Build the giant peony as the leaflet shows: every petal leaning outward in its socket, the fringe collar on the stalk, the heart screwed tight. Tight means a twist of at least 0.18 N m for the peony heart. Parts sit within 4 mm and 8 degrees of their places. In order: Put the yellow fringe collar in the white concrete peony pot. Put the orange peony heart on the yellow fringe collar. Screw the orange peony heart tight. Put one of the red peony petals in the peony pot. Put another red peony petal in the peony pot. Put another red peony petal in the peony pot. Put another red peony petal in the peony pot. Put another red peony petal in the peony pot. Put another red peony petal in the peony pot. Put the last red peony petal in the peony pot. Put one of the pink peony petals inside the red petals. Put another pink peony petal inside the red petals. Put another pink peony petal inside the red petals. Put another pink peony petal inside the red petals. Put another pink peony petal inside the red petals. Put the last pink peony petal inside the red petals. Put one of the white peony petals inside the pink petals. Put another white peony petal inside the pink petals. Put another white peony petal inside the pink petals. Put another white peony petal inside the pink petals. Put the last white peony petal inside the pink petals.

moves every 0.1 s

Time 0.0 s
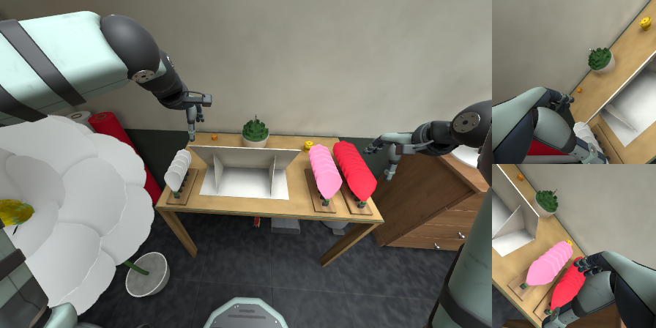C545 R584575326501600500504500600081t513490603i518589604m503590605r489590602e537508260 L461563351500600499496499400081t513510603i518411604m503411605r489410602e421516273

R500499499 L500499499
R500498499 L500498499
R500494499e501494501 L500493499e501494501
R500487499e500487502 L500487498e500487501
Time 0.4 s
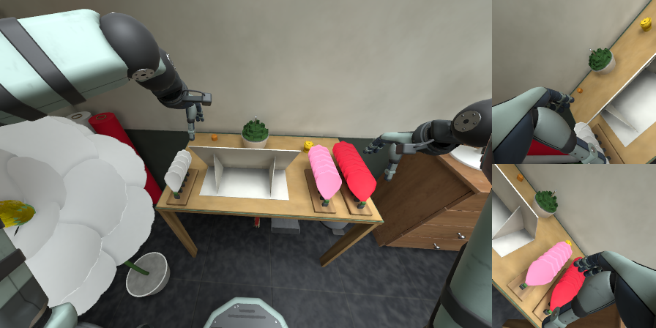C545 R584574327501600500504500600081t513490603i518589604m503590605r489590602e538509260 L461563351500600499496499400081t513510603i518411604m503411605r489410602e421516273

R500481498e500482502 L500482498e500482502
R500477498e500480501 L500477498e501480501
R500473499e501479499 L500472499e503478500
R500475499e501479499 L500475499e503479500
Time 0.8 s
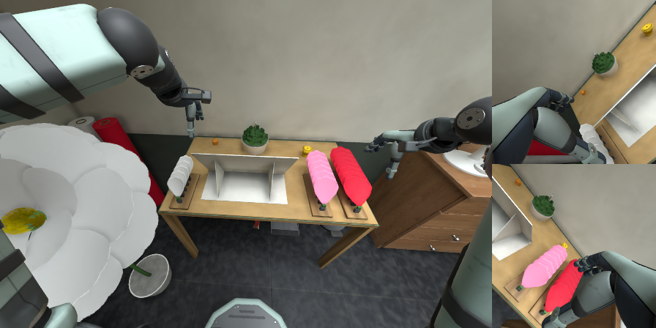C545 R584573326501600500504500600081t513490603i518589604m503590605r489590602e538509259 L461561351500600499496499400081t513510603i518411604m503411605r489410602e421516272

R500479499e501480501 L500479499e501480501
R500480499e500480502 L500480499e501481502
R500480499e500480502 L500480499e501481502
R500479499e500480501 L500479499e501480501
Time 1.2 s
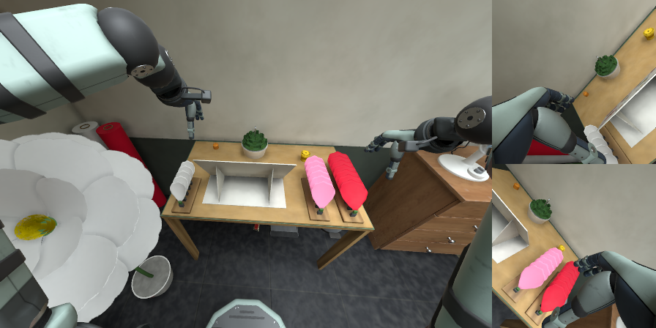C545 R584573326501600500504500600081t513490603i518589604m503590605r489590602e538509259 L461562351500600499496499400081t513510603i518411604m503411605r489410602e422516272

R500479498e500480501 L500479498e501480501
R500479498e500480501 L500479498e500480501
R500481499e500481502 L500480498e500481502
R500480499e501481502 L500480499e501481502
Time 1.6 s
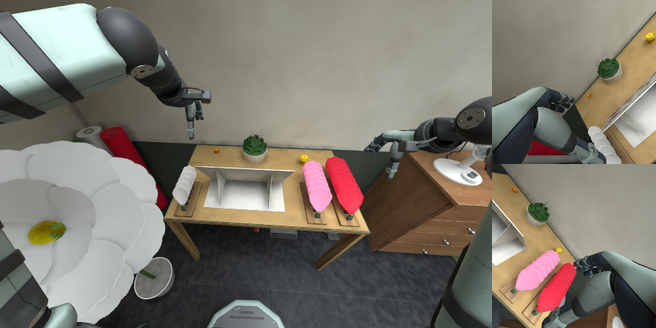C545 R584573327501600500504500600081t513490603i518589604m503590605r489590602e538509259 L461562351500600499496499400081t513510603i518411604m503411605r489410602e421516272

R500480499e501481501 L500481499e501481502
R500480499e500481501 L500481499e501481502
R500481498e500481502 L500480499e501481501
R500483498e500481503 L500483498e500481502
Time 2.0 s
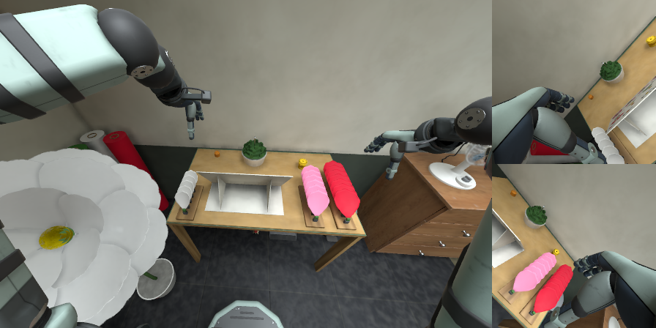C545 R584573326501600500503500600081t513490603i518589604m503590605r489590602e538509259 L461562351500600499496499400081t513510603i518411604m503411605r489410602e421516272

R500488499e500484504 L500488498e498485503
R499495499e500492503 L500494499e499493503
hold
R500499499
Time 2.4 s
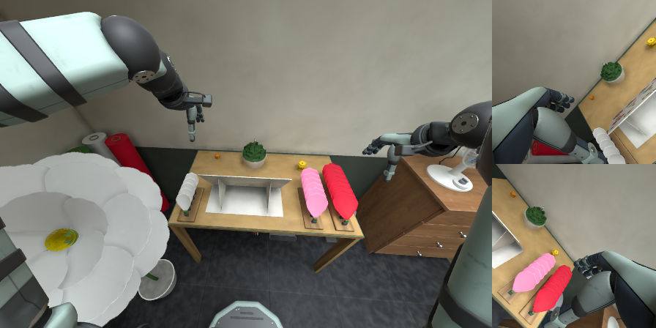C545 R584575326501600500504500600081t513490603i518589604m503590605r489590602e538508260 L462564351500600499496499400081t513510603i518411604m503411605r489410602e421516273

hold
hold
hold
hold
Li501500500r500513501
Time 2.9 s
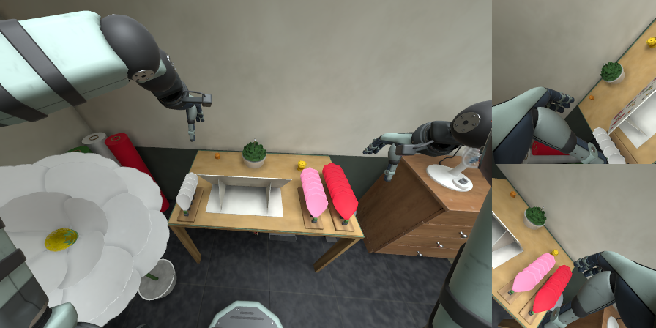C545 R584575326501600500504500600081t513490603i518589604m503590605r489590602e537508260 L462563351500600499496499400081t513510603i518411604m503411605r489410602e421516273

Li502500500m501500500r500537494
Lm502500500r502553471
Lr502541456
Lr502520463
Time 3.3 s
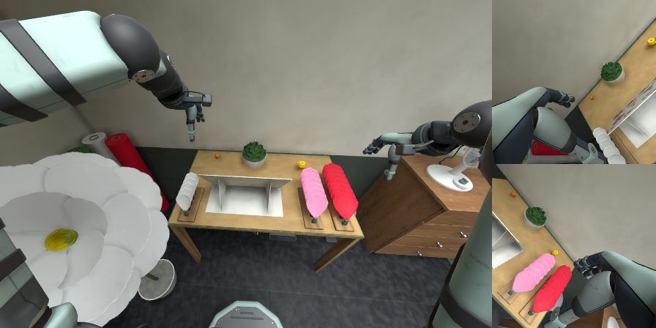C545 R584575326501600500504500600081t513490603i518589604m503590605r489590602e538508260 L462563351500600499496499400081t513510603i520411604m505411605r491463577e421516273

hold
Lr500501494
Lr500500496
B503500497
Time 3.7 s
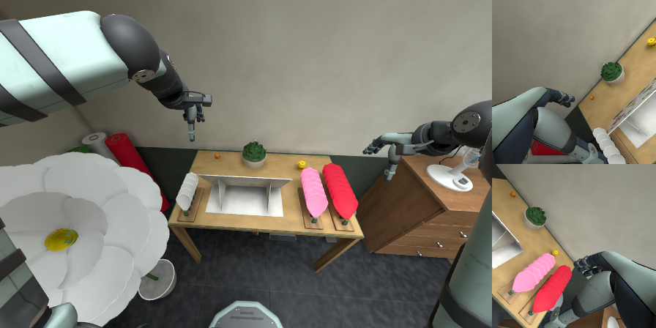C545 R584575326501600500504500600081t513490603i518589604m503590605r489590602e538508260 L462563351500600499496499400081t513511603i520411604m505411605r491467558e421516273

B508501492
B516502484
B523502477
B529502471
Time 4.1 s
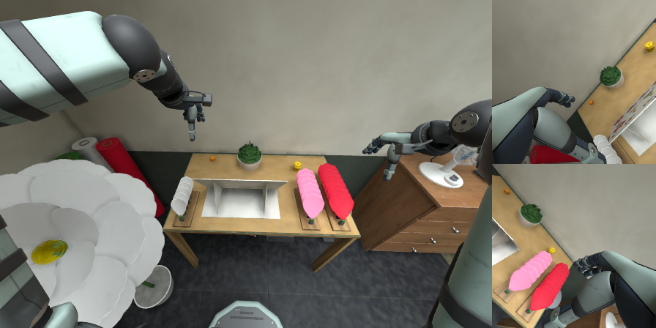C545 R584574327501600500504500600081t513490603i518589604m503590605r489590602e538508263 L462563352500600500496500400081t513511603i520411604m505411605r491466556e422516277

B535502466
B540503460
L501499498 B544503456
B548503452
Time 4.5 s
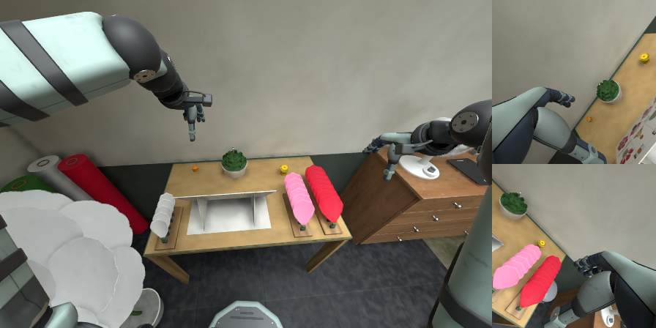C545 R584575327501600500504500600081t513490603i518589604m503590605r489590602e538508260 L462564352500600499496499400081t513511603i520411604m505411605r491466556e421516273

B551503449
B552503448
B553503447
B554503447
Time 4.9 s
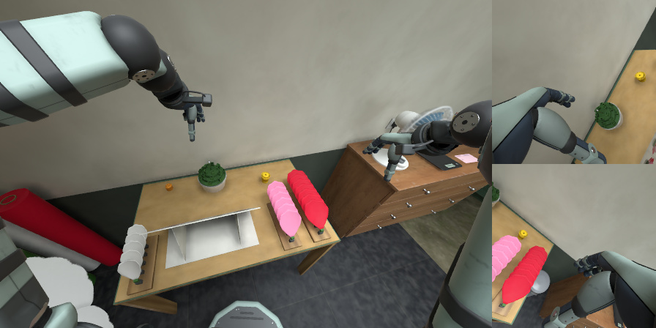C545 R584575327501600500504500600081t513490603i518589604m503590605r489590602e539508262 L462564352500600499496499400081t513511603i520411604m505411605r491466556e422516278

B553503448
B550502449
B547502452
B544503456
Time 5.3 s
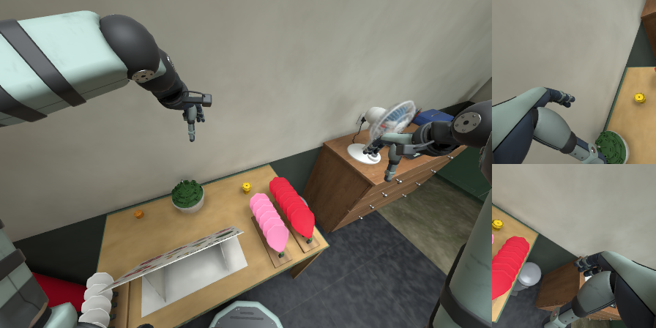C545 R584575326501600500504500600081t513490603i518589604m503590605r489590602e538508259 L462564351500600499496499400081t513511603i520411604m505411605r491466556e421516272

B539503461
B534503466
B528502472
B522502477
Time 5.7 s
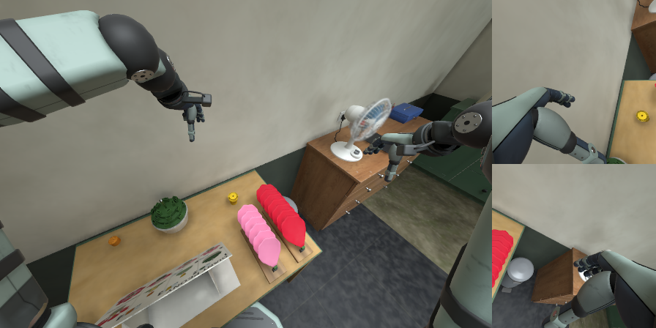C545 R584575326501600500504500600081t513490603i518589604m503590605r489590602e538508258 L461563351500600499496499400081t513511603i520411604m505411605r491466556e421515271

B515501484
B509501492
hold
hold
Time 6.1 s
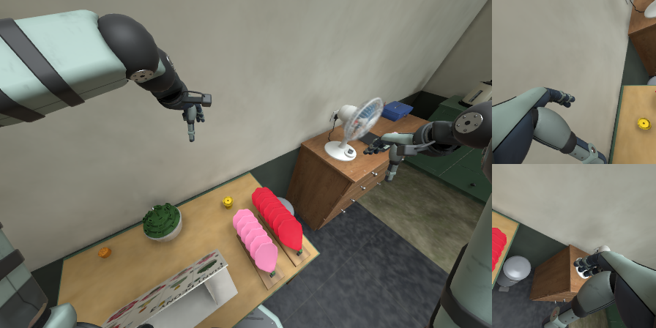C545 R584575326501600500504500600081t513490603i518589604m503590605r489590602e537508259 L461563351500600499496499400081t513511603i520411604m505411605r491466556e420515271

hold
hold
hold
hold
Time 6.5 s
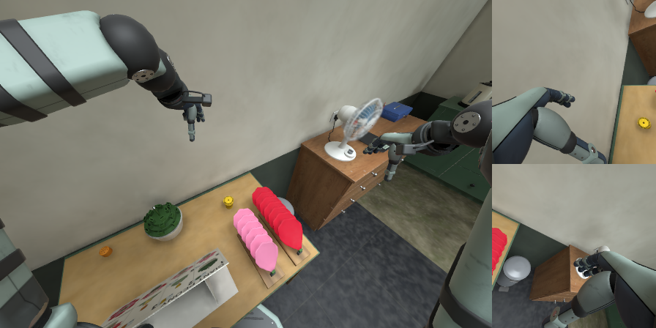C545 R584574327501600500503500600081t513490603i518589604m503590605r489590602e538508260 L461563351500600499496499400081t513511603i520411604m505411605r491466556e421516273

hold
hold
hold
hold
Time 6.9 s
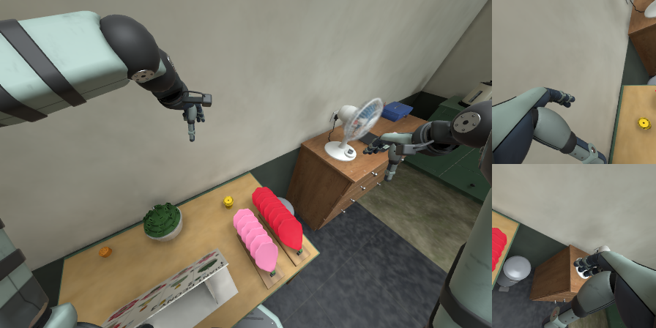C545 R584575326501600500504500600081t513490603i518589604m503590605r489590602e538508260 L461563351500600499496499400081t513511603i520411604m505411605r491466556e421516273

L501509500t500497501i500506501m500503500
L503521503500501500500t500495501m500505500
L504533505m500505500
L505543507500501500500t500496501m500504500
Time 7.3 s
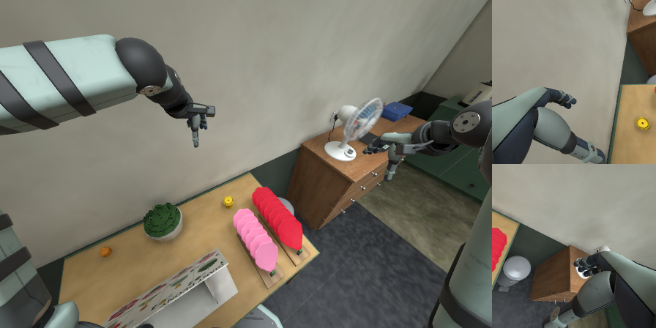C545 R584575327501600500504500600081t513490603i518589604m503590605r489590602e537508260 L463572353500600499495499400078t513506604i520417605m505415605r491466556e420518276

L506552507500502500500t500491502i500504501m500504501r500500499
L507557507501503500500t500498500i500501500m500501500
L507558507501503499500t500494501i500503501m500503500
L507559508500503499500t500489501i500506501m500506500r500500498e501529527
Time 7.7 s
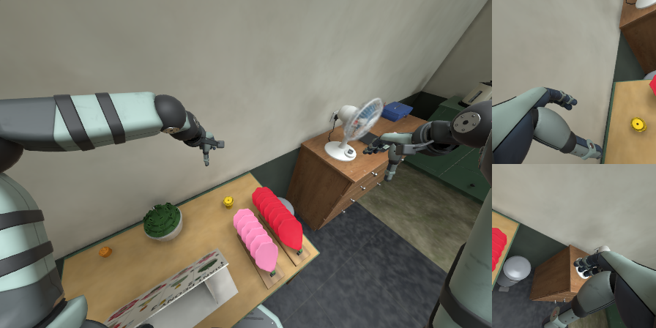C545 R584575326501600500504500600081t513490603i518589604m503590605r489590602e538508260 L465597357500600500492500400070t513501605i520419606m505418605r491466555e419527285

L506559508500503500500t500503500i500498500m500499500r500500501e503531527
L507559508t500506499m500498500r500500501e507532526
L508558508501502500500
L507559508501503500500
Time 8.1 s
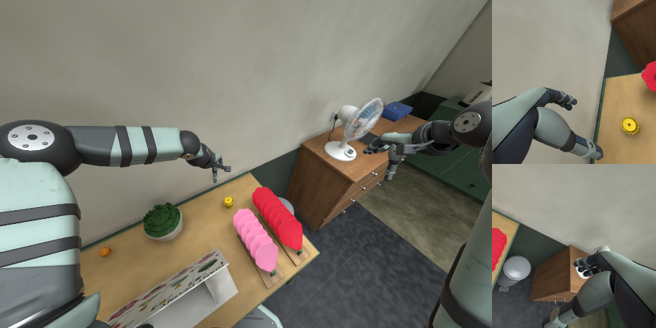C545 R584574326501600500504500600081t513490603i518589604m503590605r489590602e538508259 L469623361500600499488499401072t513503605i520418606m505418606r491466555e422540296

L507559508500503499500
L507559508500503499500
L506558508
L506558508501502500500e515544514
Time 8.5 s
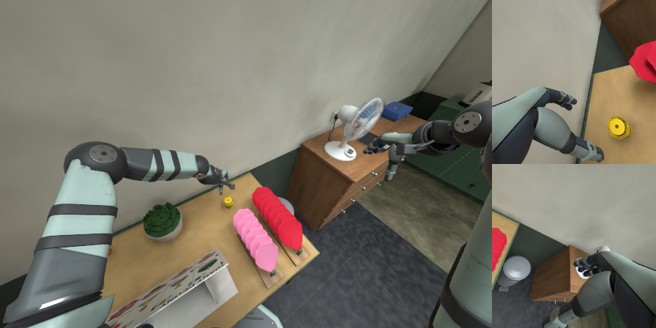C545 R584574326501600500504500600081t513490603i518589604m503590605r489590602e537508259 L472650366500600499484499401074t513504605i520417606m505418605r491466555e428557305

L506553507501502500500e515544511
L506545505501502500500e514538506
L504534503e513530504
L502522502e509521501
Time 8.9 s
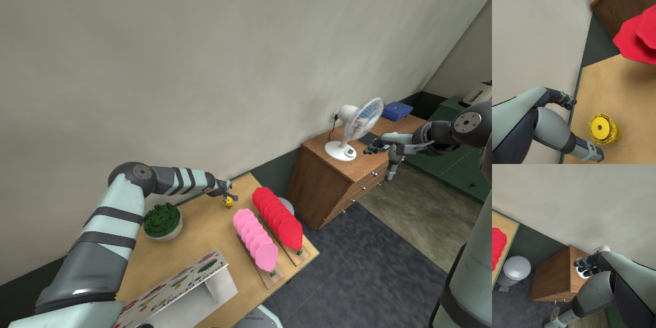C545 R584574326501600500504500600081t513490603i518589604m503590605r489590602e537508259 L474670369500600500481500402074t513504605i520417606m505418605r491466555e434573308

L501510501
hold
L500499499
hold
hold
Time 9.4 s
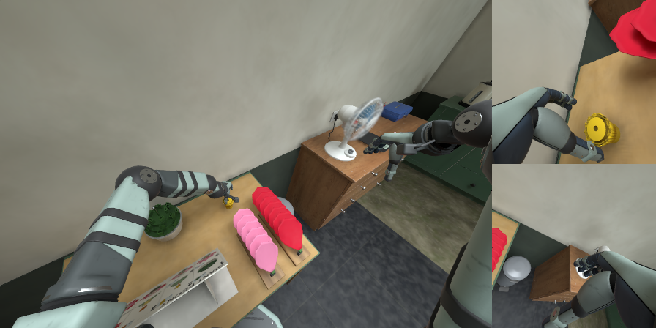C545 R584574326501600500504500600081t513490603i518589604m503590605r489590602e537508259 L474673370500600500481500402074t513504605i520417606m505418605r491466555e435576308

hold
L500498498
hold
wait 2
L497509500t500498500i500502500m500503500
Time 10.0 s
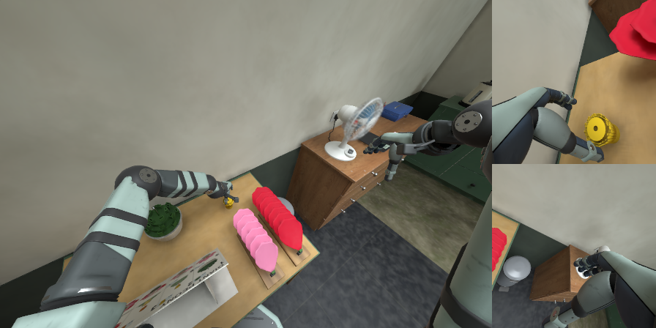C545 R584574326501600500504500600081t513490603i518589604m503590605r489590602e537508259 L474673369500600500481500402074t513504605i520417606m505418605r491466555e435576308

L494519502499500500500t500496500i500503500m500505500
L495526501
L498529500t500497500i500503500m500505500
L499525499t500497500m500505500
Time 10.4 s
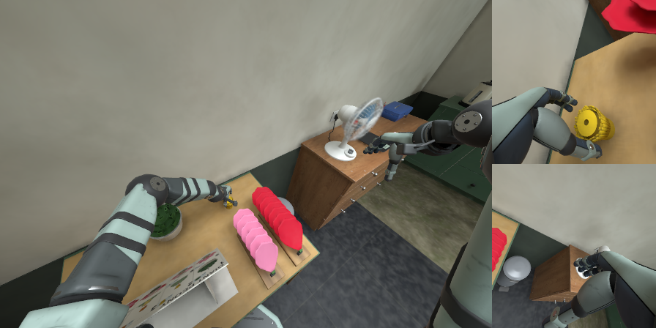C545 R584574326501600500504500600081t513490603i518589604m503590605r489590602e537508259 L473684370500600499481499402066t513500605i520421606m505423605r491466555e437585308

L500517498t500497500i500503500m500505500
L500508498t500497500m500505500
Lt500497500i500502500m500505500
Lt500497500i500503500m500505500
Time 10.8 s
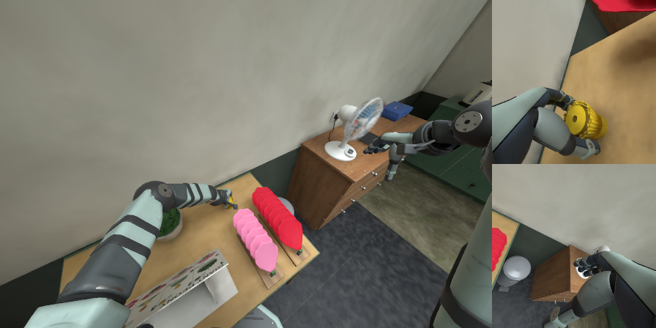C545 R584574326501600500504500600081t513490603i518589604m503590605r489590602e537508259 L473689370500600499480499402059t513497605i519423606m505428605r491466555e439589307

Lt500497500m500505500
Lt500497500m500505500
Li500503500m500505500
Lt500497500m500505500
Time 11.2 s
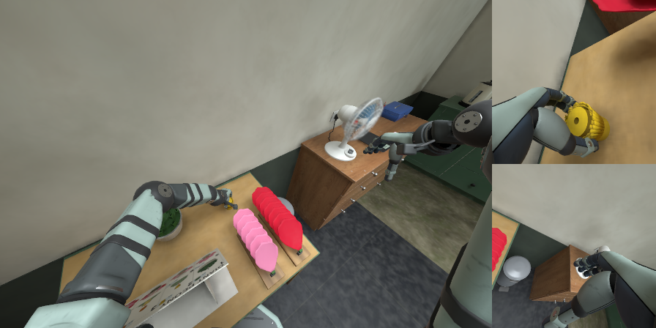C545 R584574326501600500504500600081t513490603i518589604m503590605r489590602e537508259 L473689370500600499480499402050t513494605i519426606m505435606r491466555e439589307

Lt500497500m500506500
Lt500502500i500503500m500501500
hold
Li500503499m500499499
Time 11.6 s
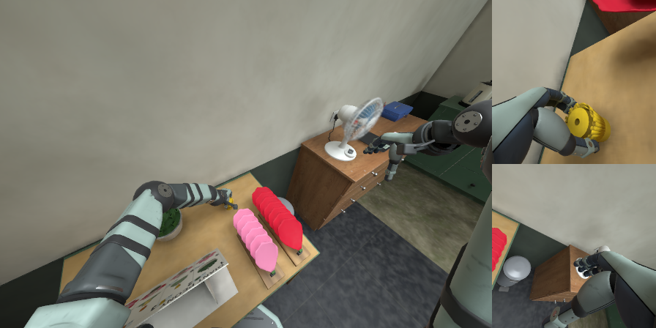C545 R584574326501600500504500600081t513490603i518589604m503590605r489590602e537508259 L473689370500600500481499402049t513495605i519430606m505437606r491466555e439589307

Li501503499
Lt500501500i501504500
Li500505500
Li500505500
Lt500502500i500505500
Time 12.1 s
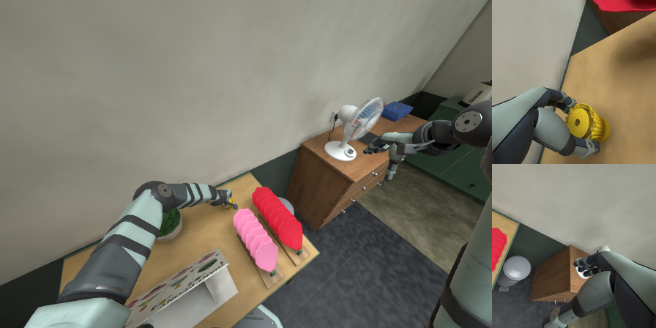C545 R584574326501600500504500600081t513490603i518589604m503590605r489590602e537508259 L473689370500600500481499402048t513496605i520436605m505436605r491466555e439589307

Li500505500
Lt500497500i500501500m500501500
Lt500491500i499501500m500503500r500500498
Lt501486500i499502500m500505499
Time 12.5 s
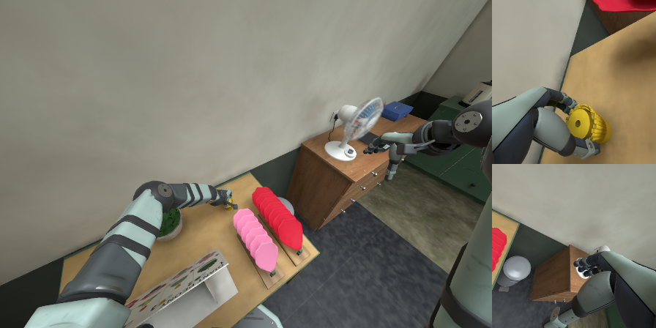C545 R584574326501600500504500600081t513490603i518589604m503590605r489590602e537508259 L473689370500600499481499402046t512496605i520437605m505437605r491466555e439589307

Lt501489500i499504499r500500497
L500498499t501489499i500508498m500506498
L500493500i500509498r500500498
L500485500m500506499r500500498
